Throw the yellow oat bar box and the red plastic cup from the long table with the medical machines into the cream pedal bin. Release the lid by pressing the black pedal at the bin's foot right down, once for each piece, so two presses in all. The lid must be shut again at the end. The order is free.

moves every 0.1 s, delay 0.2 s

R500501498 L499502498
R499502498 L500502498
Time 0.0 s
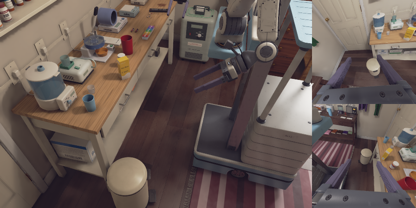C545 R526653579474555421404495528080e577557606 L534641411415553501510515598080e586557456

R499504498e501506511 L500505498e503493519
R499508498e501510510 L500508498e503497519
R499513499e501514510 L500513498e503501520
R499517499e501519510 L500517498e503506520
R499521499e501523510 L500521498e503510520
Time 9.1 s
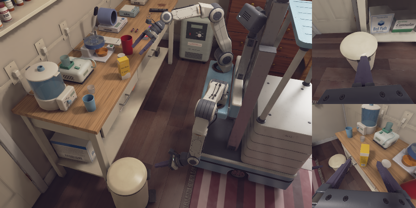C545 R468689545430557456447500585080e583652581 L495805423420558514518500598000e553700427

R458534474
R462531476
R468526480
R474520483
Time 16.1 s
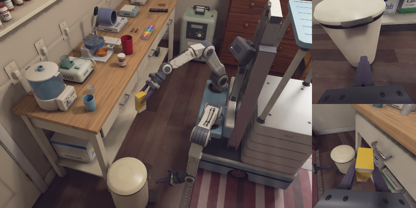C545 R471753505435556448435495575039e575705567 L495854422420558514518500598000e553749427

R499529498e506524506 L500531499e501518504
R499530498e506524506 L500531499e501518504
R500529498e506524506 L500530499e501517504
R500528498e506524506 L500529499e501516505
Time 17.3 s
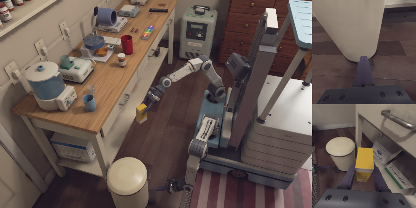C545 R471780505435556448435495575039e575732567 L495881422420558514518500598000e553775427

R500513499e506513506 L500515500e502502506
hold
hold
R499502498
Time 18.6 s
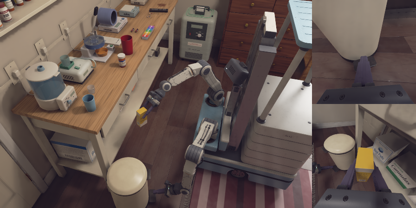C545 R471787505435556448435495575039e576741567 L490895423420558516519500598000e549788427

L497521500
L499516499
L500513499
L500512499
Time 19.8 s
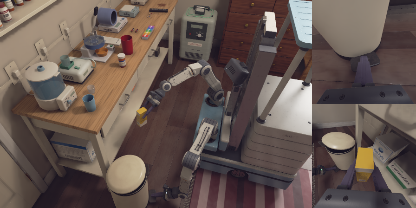C545 R471787505435556448435495575039e576740567 L487908423418556516519500598000e546803425

L502522502
hold
hold
hold
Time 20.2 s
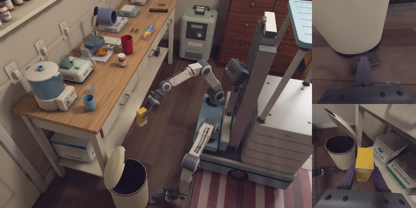C545 R471787505435556448435495575039e576741567 L488912423419556516519500598000e546807425

L500514501
L500516501
hold
hold
hold
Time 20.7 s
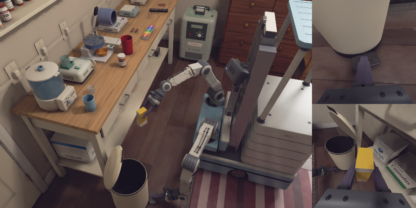C545 R471787505435556448435495575039e576740567 L487912423418555515519501598000e546808425

L501514503
hold
hold
hold
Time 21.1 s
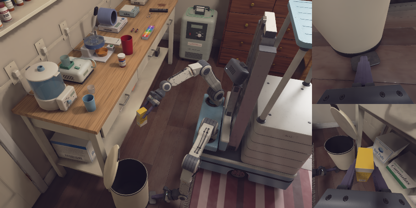C545 R471787505435556448435495575039e576741567 L488913423418555515519500598000e546809425

R498502485498498500500
R496503472496496501500
R493505456494494503500
R491505447492493505500
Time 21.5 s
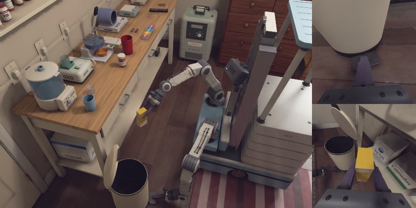C545 R471787503436555447434495575039e575741567 L488913423418555515519500598000e546809425

R489505441490493506500
R488504439490492506500
R487503438489492506500
R487504438489492507500
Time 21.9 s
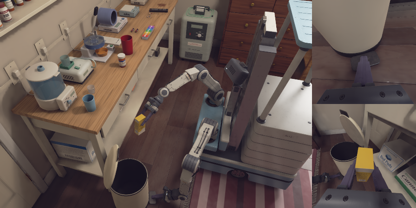C545 R468789487438547438429498570039e570745562 L488913423418555515519500598000e546809425

R488506438489492507500
R488508439489493507500
R489513440489494507500
R489518442489495507500
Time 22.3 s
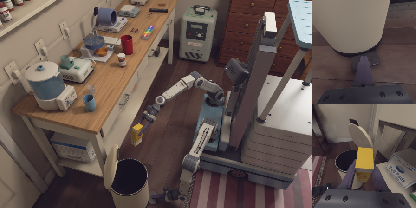C545 R465791469441535428423501564039e563755553 L488913423418556515519500598000e546809425

R490524445489496507500
R490529448490497508500
R491534452491498508500
R492539456492500508500
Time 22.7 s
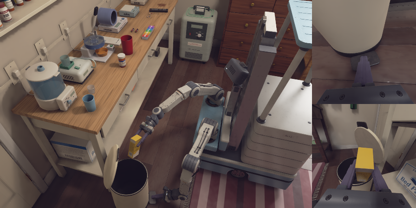C545 R463796451443522421420502559039e557768544 L488913423418556515519500598000e546809425

R494543461493501508500
R495544466494502507500
R495542472496503507500
R496536478497503505500
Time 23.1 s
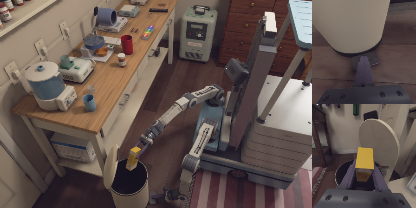C545 R461806440442512419419501559039e553786535 L488913423418556515519500598000e546809425

R497526485498502504500
R497515491
hold
hold
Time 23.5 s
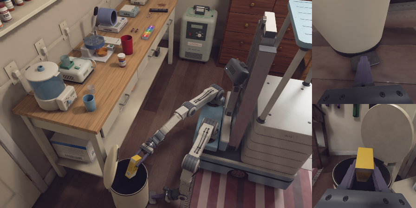C545 R461818432439505421421498561039e552803530 L488913423418556515519500598000e546809425

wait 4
R496503497
hold
hold
hold
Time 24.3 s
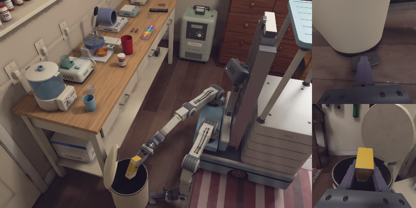C545 R461819432439504421421498561039e552805530 L488913423418556515519500598000e546809425

R496502496
hold
hold
hold
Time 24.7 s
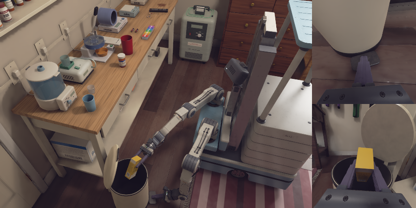C545 R461819432439504421421498561039e552805530 L488913423418556515519500598000e546809425

R496502497500500500540
R496502497500500500540
R496502497500500500532
hold
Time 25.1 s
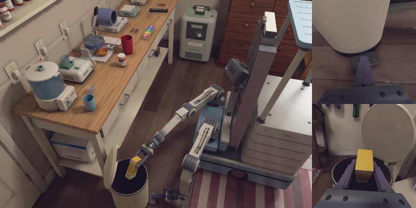C545 R461819432439504421421498561048e552806530 L488913423418556515519500598000e546809425

R499503504502500498500
R504504517505499495500
R508503532508499492500
R514504547512498490500
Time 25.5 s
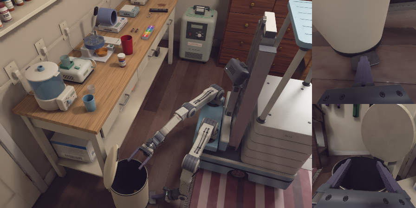C545 R461819433439505421421498561080e552805530 L488913423418556515519500598000e546809425

R518504557515498488500 L501510503
R521504563516498486500 L501501503
R522505566516498485500 L500491503
R522505567516499485500 L499481502
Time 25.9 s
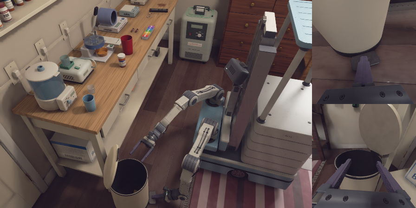C545 R465819447441520422420499560080e554782537 L488913423418556516519500598000e546809425

R522504567516500486500 L499473500
R522503567515502486500 L500471499
R521502565513504487500 L500474499
R519500558509506489500 L500484500
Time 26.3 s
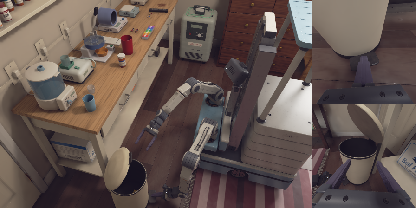C545 R472820468447541426419501559080e558763548 L488907424420557515519500598000e546803426

R515499547506507492500 L500492500
R509499530504506495500
hold
hold
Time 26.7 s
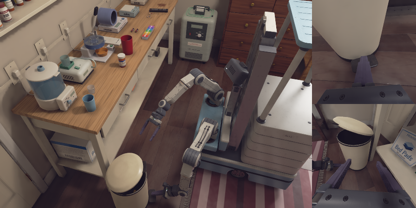C545 R478819486448553434423504564080e565751558 L488901424420558516519500598000e546796427

hold
hold
hold
hold
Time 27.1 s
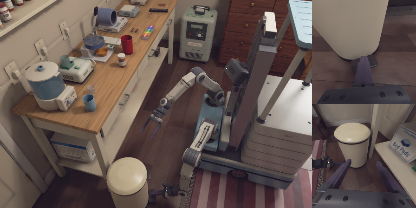C545 R479819488447555436425504566080e567749559 L488901424420558516519500598000e546796427

hold
R499500499
R499499499 L500503500
hold
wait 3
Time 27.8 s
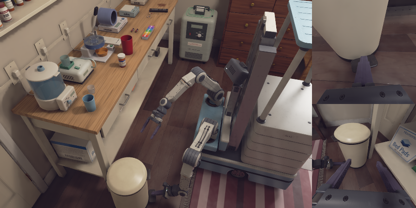C545 R479819488447555436425504566080e567749559 L488901424420558516519500598000e546796427

R499499500 L499500499
R499494500e503488506 L499495499e501483502
R499487500e503481506 L499488499e501475502
R499479499e503473505 L500480499e501468502
R499473499e504468506 L500474499e501461503
R499466499e505465506 L500468499e502455503
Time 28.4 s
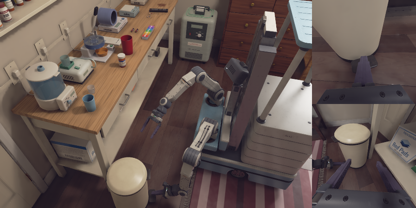C545 R479817488447555436425504566080e567747559 L488899424420558516519500598000e546794427

R499466499e505465506 L500468499e501455503
R499468499e505465506 L500470499e501457503
R499472499e504466506 L500473500e501459503
R499472499e504466506 L500473500e501460503
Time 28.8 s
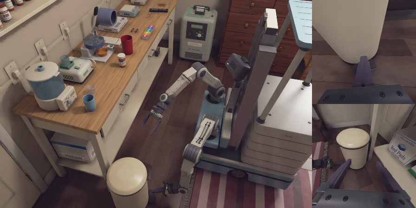C545 R479809488447555436425504566080e567738559 L488891424420558516519500598000e546785427

R499471499e504466506 L499473499e501460503
R499471499e504466506 L499472499e501459503
R499471499e504466506 L499472499e501460503
R499472499e504466506 L500473499e501460503
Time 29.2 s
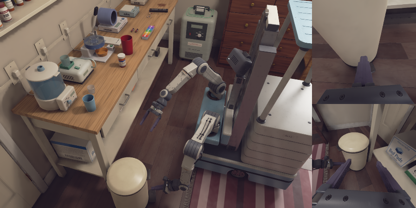C545 R479798488447555436425504566080e567729559 L488881424420558516519500598000e547775427

R498473499e503467506 L500474499e501461502
R498472499e503467506 L500474499e501461502
R498473499e503467506 L500475499e500461502
R499472499e504466506 L500474499e500461503
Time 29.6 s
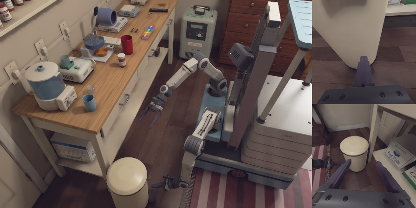C545 R479789488447555436425504566080e567720559 L488871424420558516519500598000e547766427

R499473499e504466506 L499475499e500461503
R499476498e503467506 L499477499e500464502
R499481498e502471505 L499483499e500469502
hold
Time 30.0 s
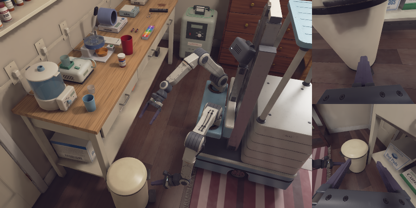C545 R479781488447555436425504566080e567711559 L488864424420558516519500598000e547758427

hold
L500500499
hold
hold
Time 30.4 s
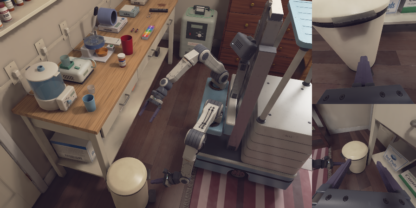C545 R479776488447555436425504566080e567706559 L488858424420558516519500598000e546753427

hold
R499489513500502499500
R500478528501504499500
R501466544501506500500
R502461552501507500500
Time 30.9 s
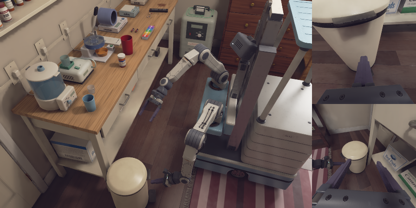C545 R479774490447555436425504566080e567705559 L488858424420558516519500598000e546753427

R503457557501507500500
R503456559501507499500
R503455560502507499500
R503456559502508499500
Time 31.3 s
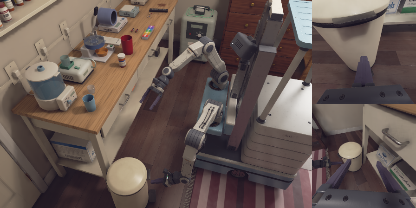C545 R479762506442556440430504571080e575698568 L488858424420558516519500598000e546753427

R503455560502508499500
R503455560501507499500
R503455560501507499500
R503455559501506500500
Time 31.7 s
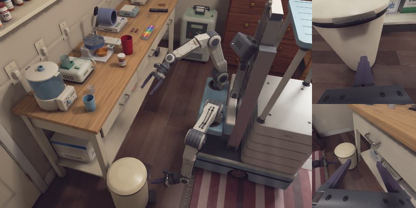C545 R481748525438557446436503577080e585691577 L488858424420558516519500598000e546753427

R503455559501507500500
R503456559501507500500
R502456560501508500500
R502456560501509500500
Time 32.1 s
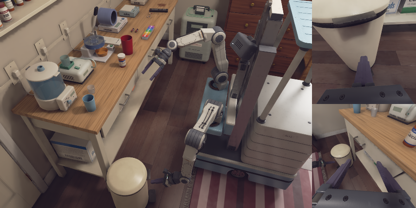C545 R481733544434557450441503581080e593688583 L488858424420558516519500598000e546753427

R502456561501511500500
R501455561501513500500
R500456562501515500500
R498457562501517500500
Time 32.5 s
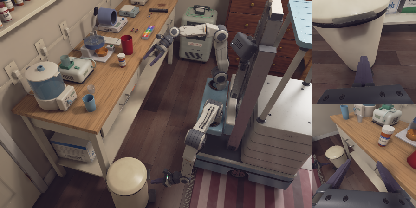C545 R482719564430557457450502586080e599687586 L488858424420558516519500598000e546753427

R495458563501518500500
R491460564501519501500
R483465564501520501500
R475473560501519501500
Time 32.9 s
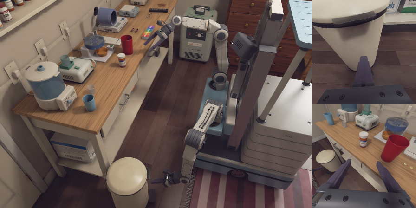C545 R481705584423557471466502594080e600687588 L488858424420558516519500598000e546753427

R467488545501515501500
R464501529501511501500
R471507513
hold
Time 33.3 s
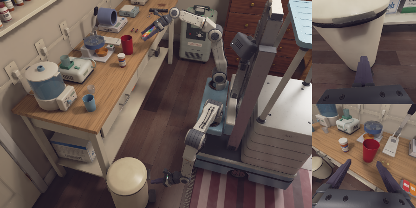C545 R474697601419556486484501599080e592689591 L488858424420558516519500598000e546753427

hold
hold
hold
hold
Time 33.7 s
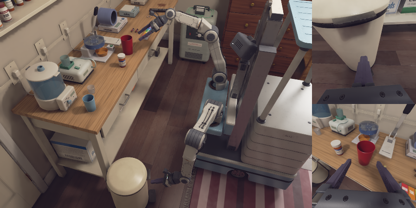C545 R468699604418556490488500599080e586691592 L488858424420558516519500598000e546753427

hold
hold
hold
R500502498
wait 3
R487509500
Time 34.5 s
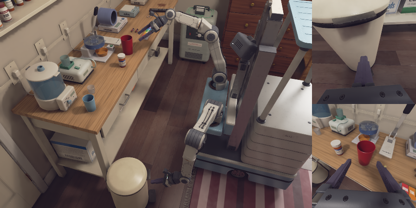C545 R468699604418556490488500599080e586691592 L488858424420558516519500598000e546753427

R474518501
R460528499
R454532497
R455531495
R459529495
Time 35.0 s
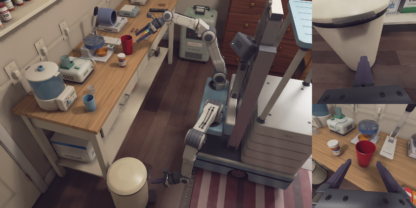C545 R464702604418556490488500599080e581693592 L488858424420558516519500598000e546753427

R466524495
R472520495
R481513497
hold
